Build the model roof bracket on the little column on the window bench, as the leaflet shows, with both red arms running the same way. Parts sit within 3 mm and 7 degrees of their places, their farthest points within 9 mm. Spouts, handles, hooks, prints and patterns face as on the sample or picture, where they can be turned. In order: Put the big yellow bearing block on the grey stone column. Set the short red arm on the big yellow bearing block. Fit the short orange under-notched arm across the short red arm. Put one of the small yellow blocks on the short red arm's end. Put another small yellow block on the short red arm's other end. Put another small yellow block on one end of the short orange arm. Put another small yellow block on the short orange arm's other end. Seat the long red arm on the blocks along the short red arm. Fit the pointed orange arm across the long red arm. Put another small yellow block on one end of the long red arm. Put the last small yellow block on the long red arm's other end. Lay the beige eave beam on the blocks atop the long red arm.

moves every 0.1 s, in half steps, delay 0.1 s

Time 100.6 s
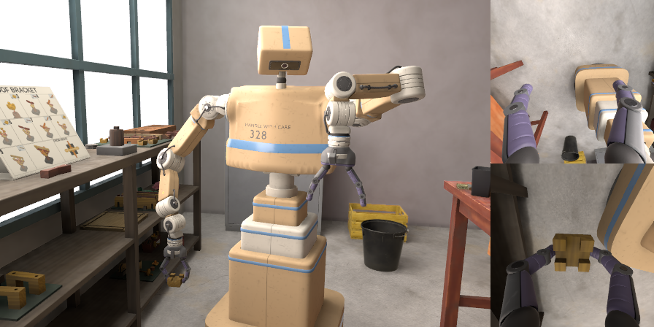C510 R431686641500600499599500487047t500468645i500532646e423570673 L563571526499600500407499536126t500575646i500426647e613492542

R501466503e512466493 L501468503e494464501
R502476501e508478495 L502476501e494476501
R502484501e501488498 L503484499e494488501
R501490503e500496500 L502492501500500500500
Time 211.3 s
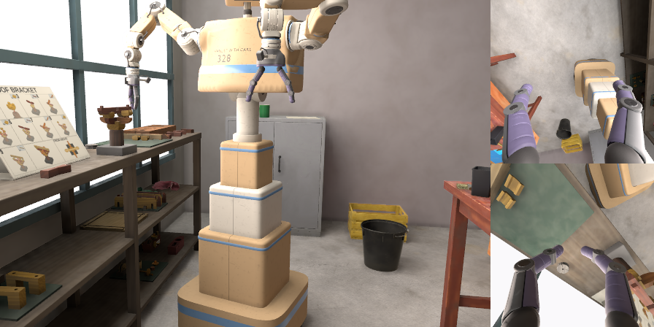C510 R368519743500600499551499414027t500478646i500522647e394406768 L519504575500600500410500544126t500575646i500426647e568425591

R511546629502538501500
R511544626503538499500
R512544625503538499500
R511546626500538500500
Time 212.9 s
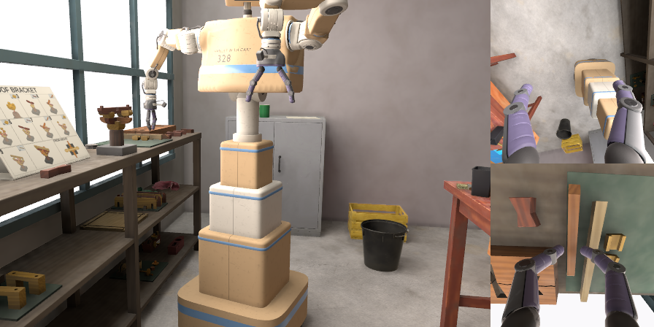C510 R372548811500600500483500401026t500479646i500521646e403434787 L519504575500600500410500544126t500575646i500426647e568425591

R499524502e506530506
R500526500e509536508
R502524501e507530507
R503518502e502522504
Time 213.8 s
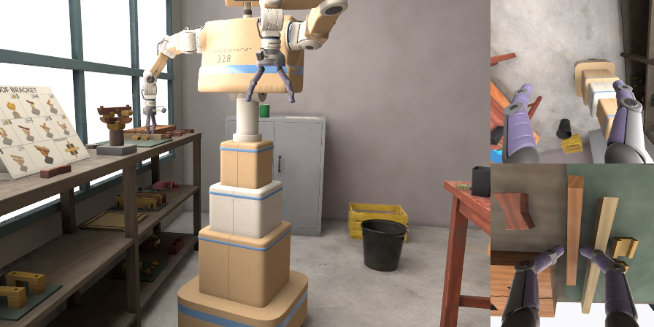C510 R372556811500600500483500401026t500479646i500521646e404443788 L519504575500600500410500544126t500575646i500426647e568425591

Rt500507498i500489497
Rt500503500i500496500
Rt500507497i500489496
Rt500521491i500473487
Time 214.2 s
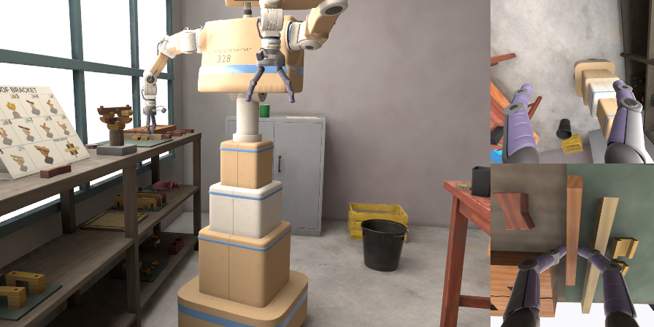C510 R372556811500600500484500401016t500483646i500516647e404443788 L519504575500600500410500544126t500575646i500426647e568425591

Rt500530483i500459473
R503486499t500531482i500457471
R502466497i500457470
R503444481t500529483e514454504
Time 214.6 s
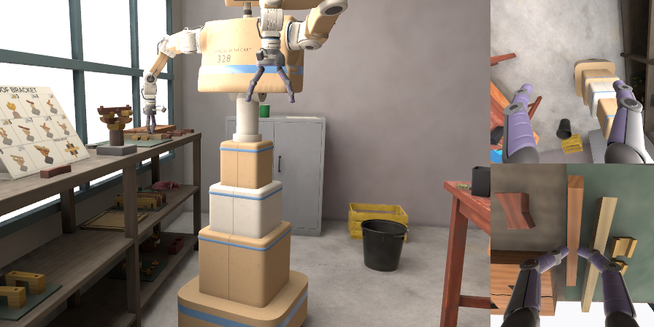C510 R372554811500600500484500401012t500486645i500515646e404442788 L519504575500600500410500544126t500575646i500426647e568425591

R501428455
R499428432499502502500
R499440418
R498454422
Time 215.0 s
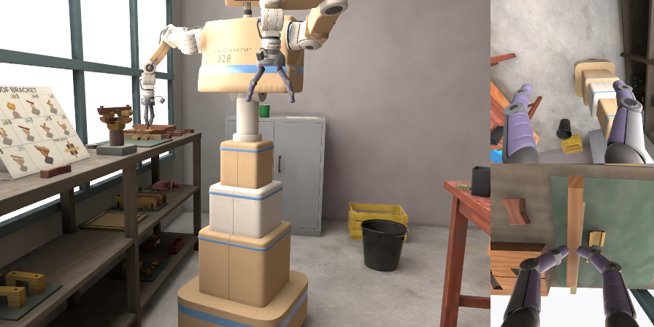C510 R371541801499600500483500402012t500486645i500515646e407430789 L519504575500600500410500544126t500575646i500426647e568425591

R498466437
R500480464
R501490484
R502496497
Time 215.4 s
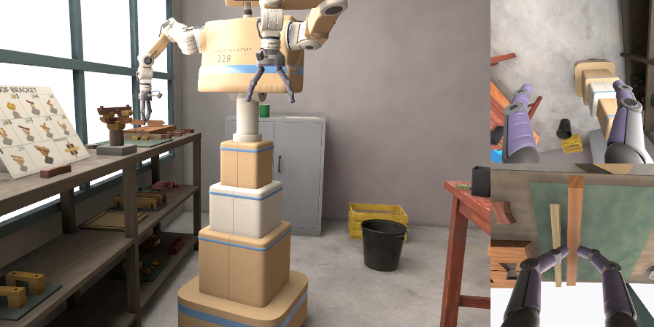C510 R371535789499600500483500402012t500486645i500515646e408423787 L519504575500600500410500544126t500575646i500426647e568425591

hold
hold
hold
R501488479
R501478455
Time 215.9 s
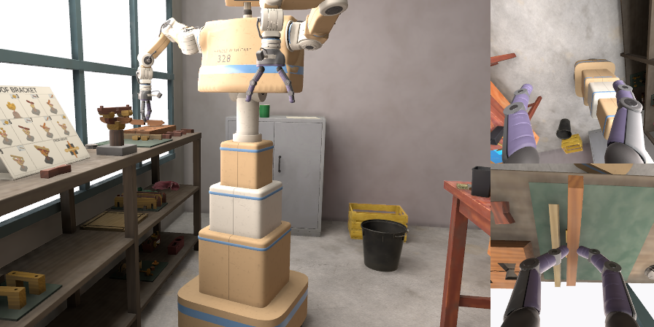C510 R371535789499600500483499402012t500486645i500515646e408423787 L519504575500600500410500544126t500575646i500426647e568425591

R500466426500502500500
R496458407
R496454392498502499500
R496452385
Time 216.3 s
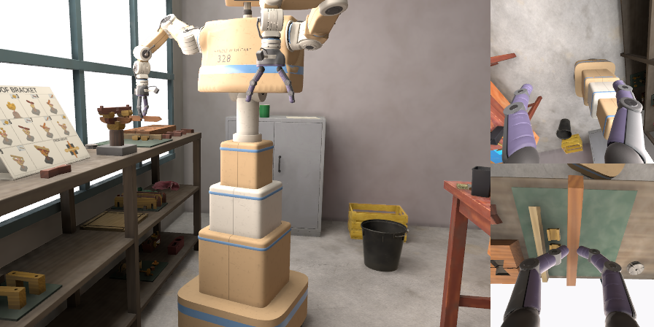C510 R370528773499600500482500402012t500486645i500515646e407419785 L519504575500600500410500544126t500575646i500426647e568425591

R496450385497502501500
R495448382497502501500
R495450382e456500472
R497450384498502499500
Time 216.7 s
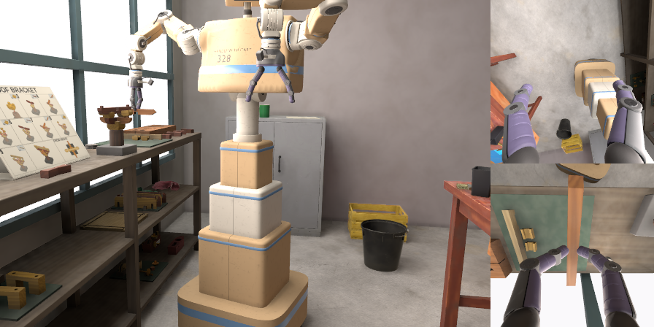C510 R368518748499600499480499402012t500486645i500515646e401415780 L519504575500600500410500544126t500575646i500426647e568425591

R495450382497502501500
R496450381497502501500
R495448382497502501500e438506438
R496448385e444484421
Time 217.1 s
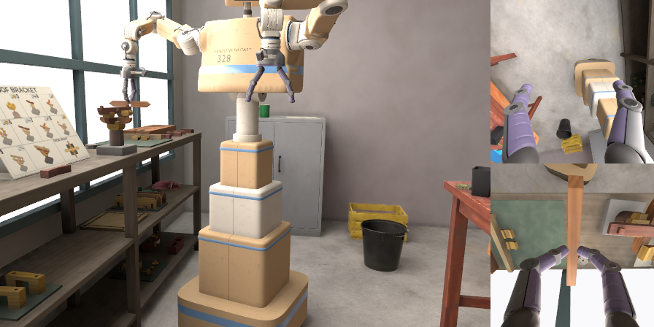C510 R367509724499600499479499402012t500486645i500515646e390416771 L519504575500600500410500544126t500575646i500426647e568425591

R495448382496502499500e453468407
R495450380496502499500e459470402
R494452381e470468399
R495460387497502501500
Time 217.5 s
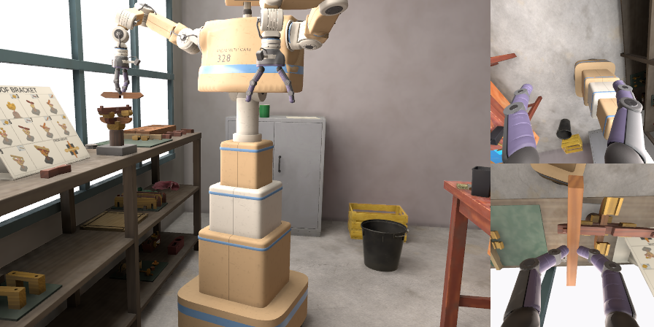C510 R365498697500600498477498403012t500486645i500515646e378410748 L519504575500600500410500544126t500575646i500426647e568425591

R499498406
R501536429494500501500 L503498502
R500554464494500501500
R498548489
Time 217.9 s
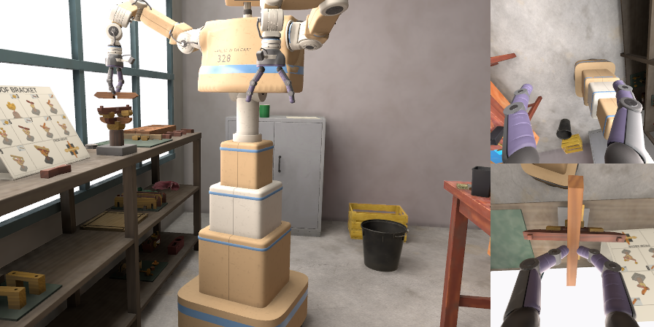C510 R365502682500600498476498403012t500487645i500515646e376407734 L519504575500600500410500544126t500575646i500426647e568425591

R500526500
hold
R502496501
hold
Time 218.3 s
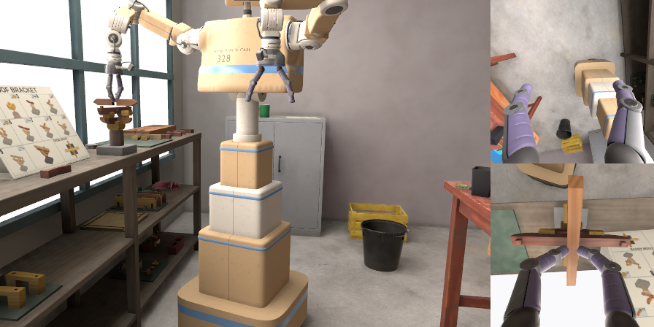C510 R364507681499600496476496403012t500486645i500515646e374411732 L519504575500600500410500544126t500575646i500426647e569425591

hold
R503500499
R503504499
R503504499
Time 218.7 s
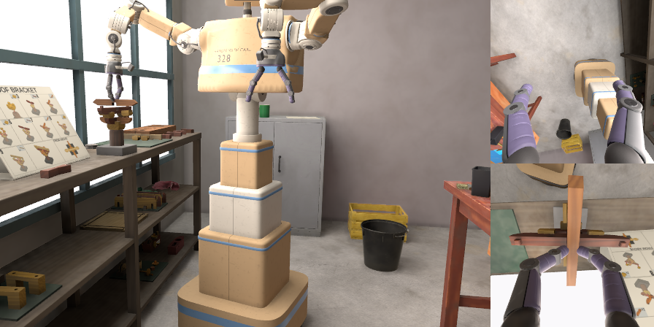C510 R364508681499600496476496403012t500486645i500515646e373411732 L519504575500600500410500544126t500575646i500426647e568425591

R502504501
R503504502
R503504502
R503502502
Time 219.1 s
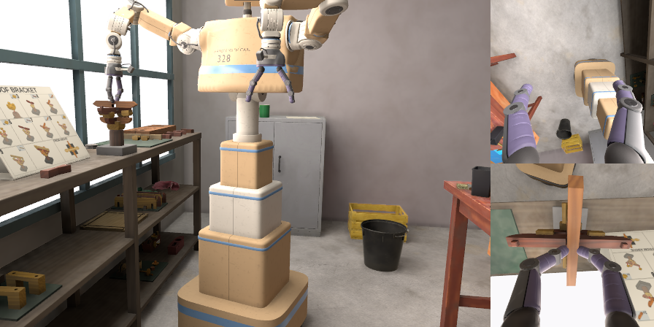C510 R364509681499600496476496403012t500486645i500515646e373412731 L519504575500600500410500544126t500575646i500426647e568425591

R503504502
R503506502
R502506501
hold
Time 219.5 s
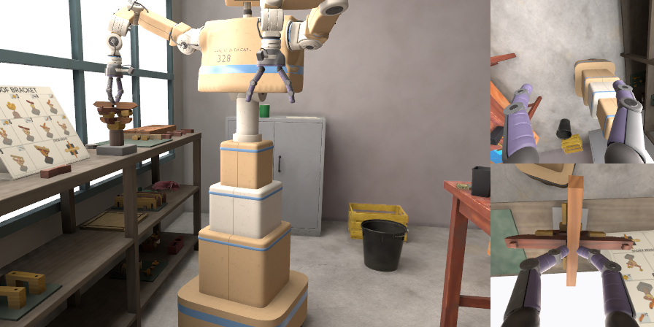C510 R364510681499600496476496403012t500486645i500515646e373412731 L519504575500600500410500544126t500575646i500426647e568425591

R502502504
hold
R504500505
hold
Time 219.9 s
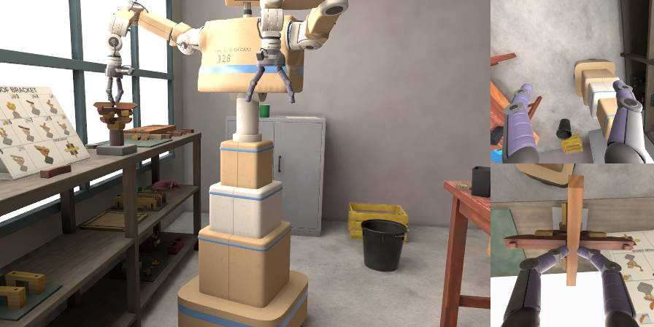C510 R364510681499600496476496403012t500486645i500515646e373412731 L519504575500600500410500544126t500575646i500426647e568425591

hold
R502500504503500499500
R502502504
R504504505503500499500
hold
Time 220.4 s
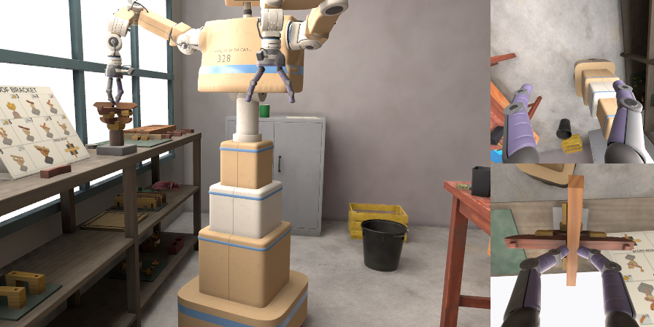C510 R364511681499600497476497403012t500486645i500515646e373412730 L519504575500600500410500544126t500575646i500426647e568425591

R502504504503500499500
R502504504
R502504504503500499500
hold
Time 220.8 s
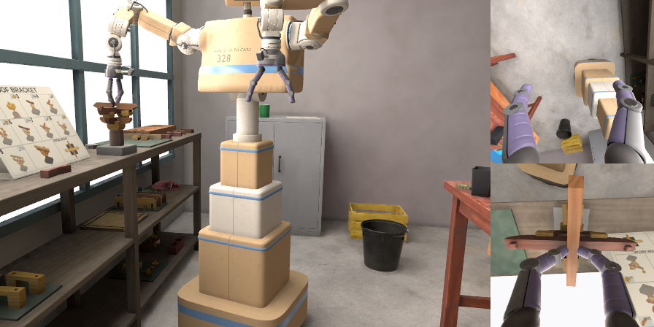C510 R365511681499600498476498403012t500486645i500514646e373412729 L519504575500600500410500544126t500575646i500426647e568425591

hold
hold
hold
R501502506504500498500
hold
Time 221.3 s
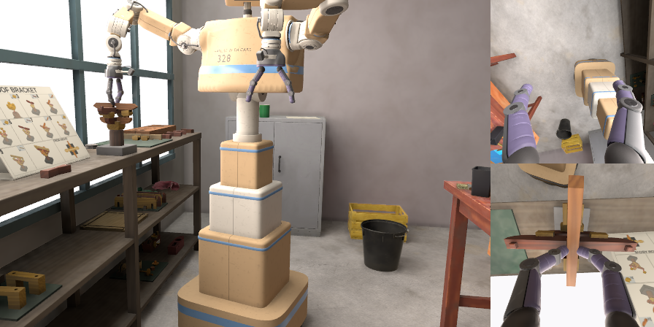C510 R365511681500600498476498403012t500486645i500514646e373412729 L519504575500600500410500544126t500575646i500426647e568425591

R504502505504500498500
hold
R503502507503500499500
R501502506503500499500
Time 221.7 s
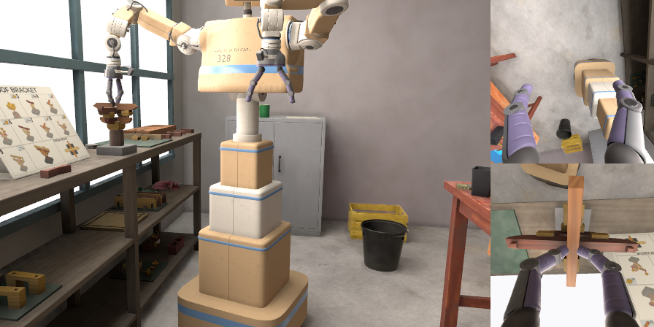C510 R365511681501600500476500403012t500486645i500514646e373412728 L519504575500600500410500544126t500575646i500426647e568425591

hold
R502500504503500499500
hold
hold
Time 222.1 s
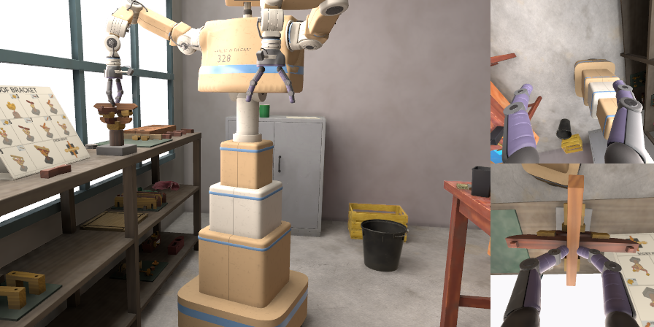C510 R364511681501600501476501403012t500486645i500514646e373412727 L519504575500600500410500544126t500575646i500426647e568425591

R504502505502500501500
R504504505502500504500
hold
R502504504
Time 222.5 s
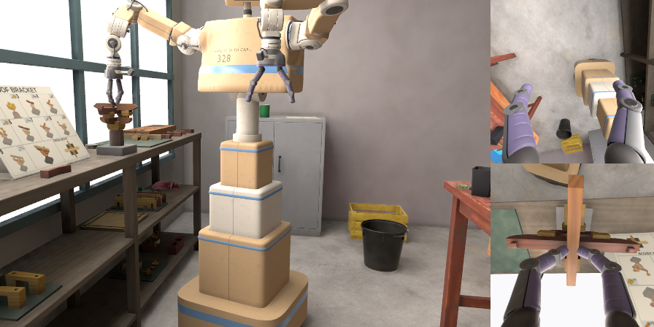C510 R365512682499600502477502403012t500486645i500514646e373411726 L519504575500600500410500544126t500575646i500426647e568425591

R502506504
hold
R502504504
R502504504501500498500
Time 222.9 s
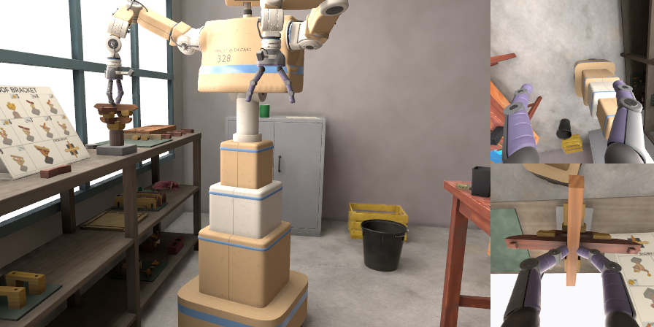C510 R365512682499600502476502403012t500487645i500515646e373411726 L519504575500600500410500544126t500575646i500426647e568425591

hold
hold
R502502504497500501500
R502500504494498498500
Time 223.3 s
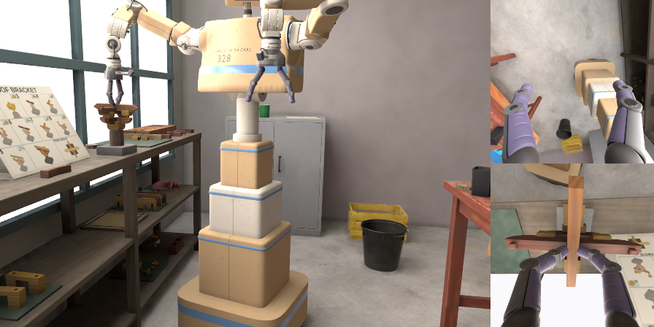C510 R365512682500600503477503403012t500487645i500515646e373411725 L519504575500600500410500544126t500575646i500426647e568425591

R502500504492498497500
R502500504493498500500
R502500504494500501500
R501500503494500501500
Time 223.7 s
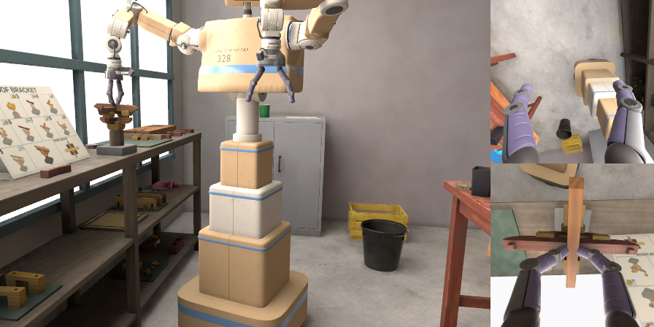C510 R365512682500600498478498403012t500486645i500515646e372413729 L519504575500600500410500544126t500575646i500426647e568425591

R501502503
hold
hold
hold
R500500500
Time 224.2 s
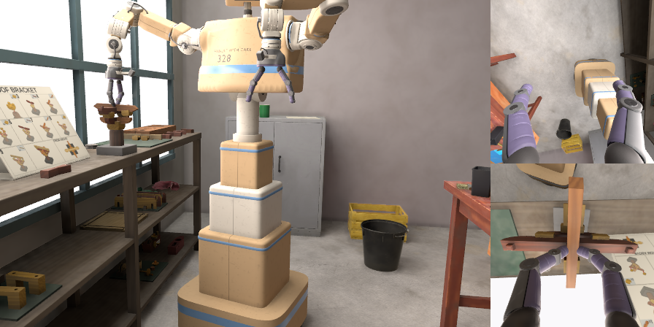C510 R365513682500600496478496403012t500486645i500515646e372414731 L519504575500600500410500544126t500575646i500426647e568425591

hold
R501500498
hold
hold
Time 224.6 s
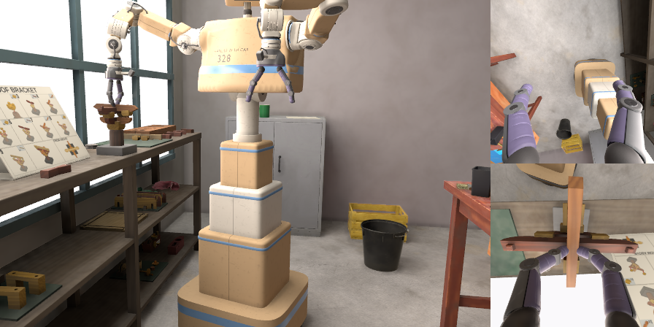C510 R365513681500600496478496403012t500486645i500514646e372414731 L519504575500600500410500544126t500575646i500426647e568425591

R502500501
R502502501
hold
hold
R502496501
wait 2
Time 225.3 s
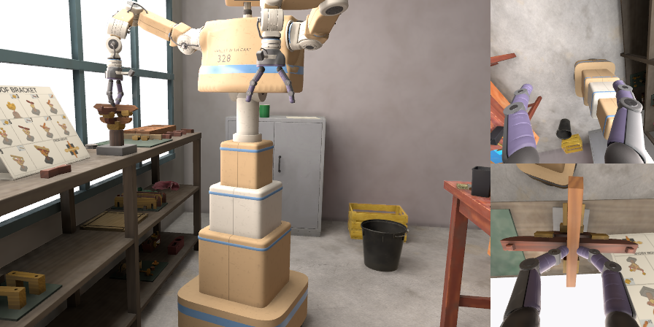C510 R364513681500600496478496403012t500486645i500514646e372414731 L519504575500600500410500544126t500575646i500426647e568425591

hold
R503498502t500525487i500462476
Rt500511496i500482493
Rt500499500i500501500
Rt500497500i500502500
Rt500496500i500504500
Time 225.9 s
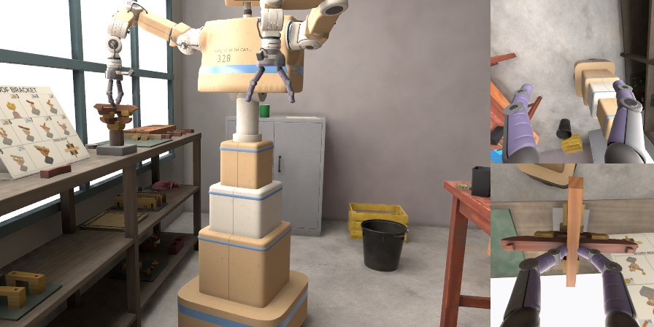C510 R365513681500600496478496403015t500484645i500516646e372414731 L519504575500600500410500544126t500575646i500426647e568425591

hold
Rt500498500
Rt500498500
hold
R503490502502500501500
R504482501504500501500
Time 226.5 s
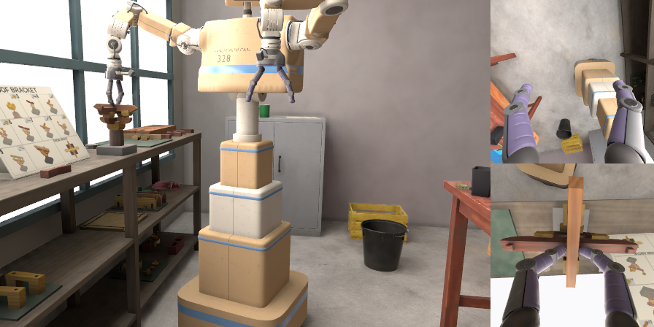C510 R365513681500600496478496403022t500481645i500519646e372414731 L519504575500600500410500544126t500575646i500426647e568425591

R506476499504500501500t500499500i500501500
R504474498504500501500t500498501
R504480501i500501500
Ri500501500
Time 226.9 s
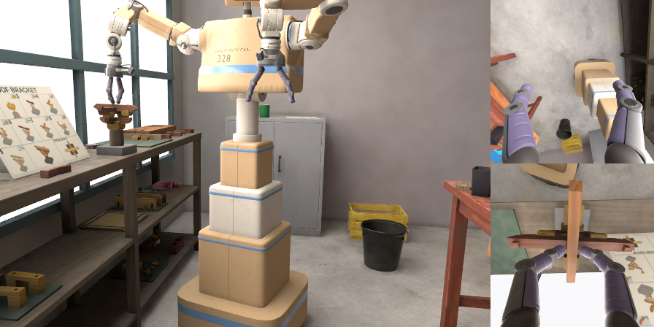C510 R365509681500600499478499403024t500480645i500520646e373411729 L519504575500600500410500544126t500575646i500426647e568425591

hold
Rt500499500i500501500
R502498501t500503500i500497500
R502498501500486500500t500505500i500495500
R502496501500468500500
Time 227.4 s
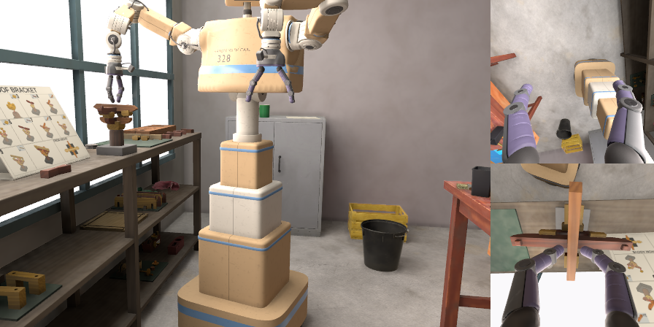C510 R365508681500600500478500403025t500479646i500521646e374410729 L519504575500600500410500544126t500575646i500426647e568425591

R503496502500442500500t500504500i500495500
R503496502500418500500t500504500i500495500
R503498502500400500500t500504500i500495500
R502498501501396503500t500504500i500495500
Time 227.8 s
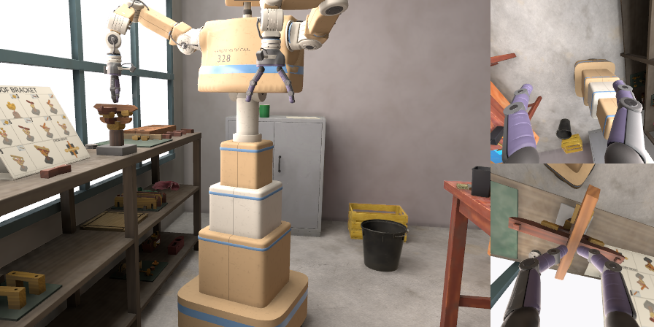C510 R365508681500600500517500401013t500485646i500515646e374409728 L519504575500600500410500544126t500575646i500426647e568425591

R502496501499392502500t500504500i500495500
R503496502500392500500t500504500i500495500
R503496502500402500500t500504500i500495500
R503498502500418500500t500504500i500495500
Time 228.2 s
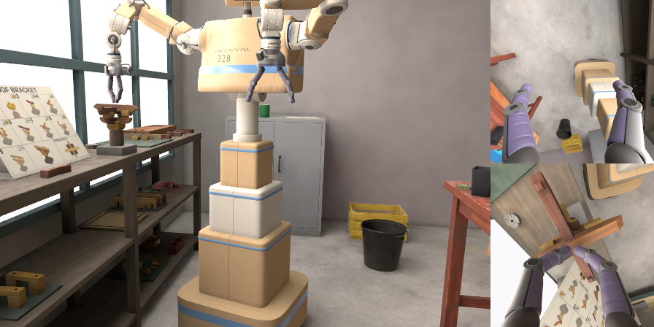C510 R365508681500600500580500440002t500490646i500509647e376406727 L519504575500600500410500544126t500575646i500426647e568425591

R502500501500448500500t500501500i500497499
R501504503500478500500t500511495i500483492
R502506501t500512494i500482491
R502506501t500505498i500493497
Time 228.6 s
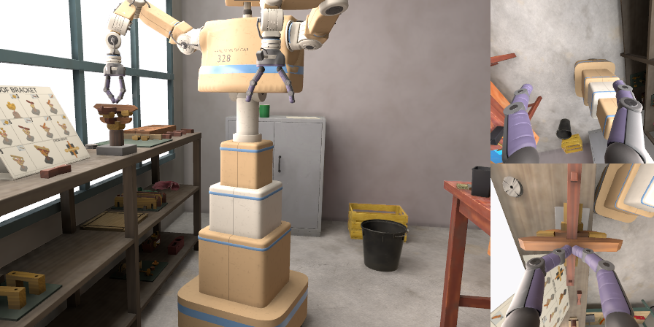C510 R365509681500600500597500477000t500493646i500505646e376406725 L519504575500600500410500544126t500575646i500426647e568425591

R502506501t500503499i500496498
R503508502t500502499i500496498
R503510502t500509495i500485492
R502512501t500521488i500469480
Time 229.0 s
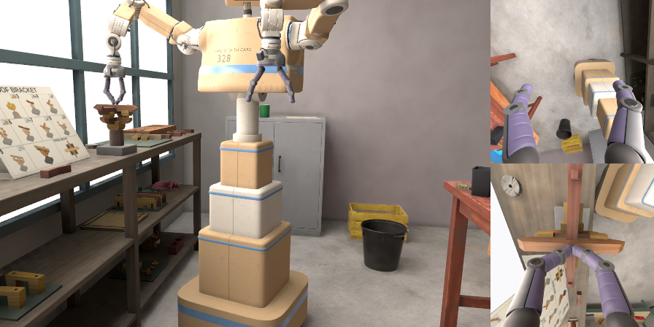C510 R365510681500600500597500477000t500493646i500506646e375406725 L519504575500600500410500544126t500575646i500426647e568425591

R501514503500500500500t500530480i500458467
R502514504
R502518504
R502522504
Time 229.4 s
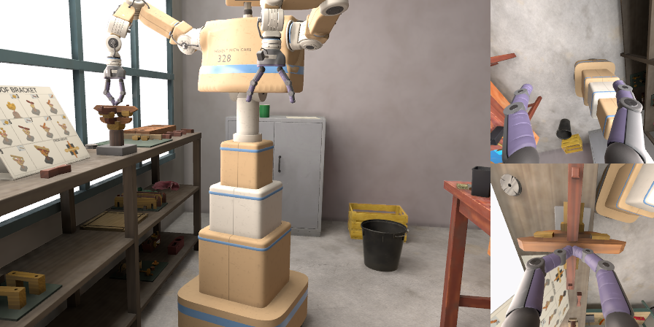C510 R365512681500600500597500477000t500495644i500504645e375407724 L519504575500600500410500544126t500575646i500426647e568425591

R501524503t500528482i500459468
R499526504
R499528504
R501530506
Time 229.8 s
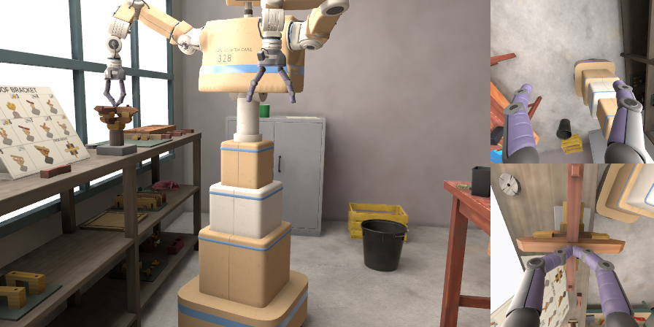C510 R365513681499600500597501477000t500495644i500504645e375408723 L520504575500600500410500544126t500575646i500426647e568425591

R499500502500500500500
R501500503
hold
hold
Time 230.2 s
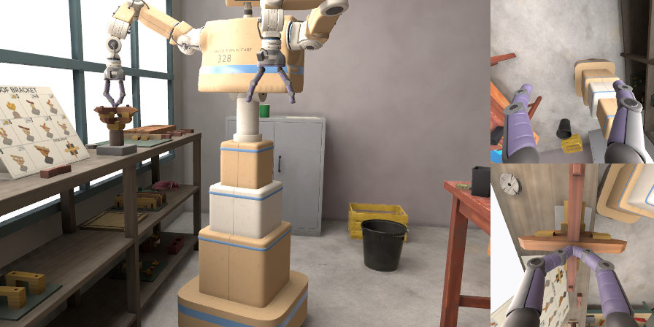C510 R364513680499600500597501477000t500495644i500504645e375408723 L519504575500600500410500544126t500575646i500426647e568425591

hold
hold
R504486505501500498500
R506472506
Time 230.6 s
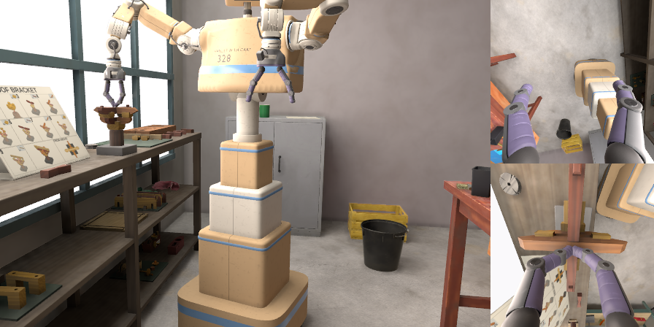C510 R364513681499600500597501477000t500495644i500504645e375408724 L519504575500600500410500544126t500575646i500426647e568425591

R503462502
R503462502
R502474501
hold
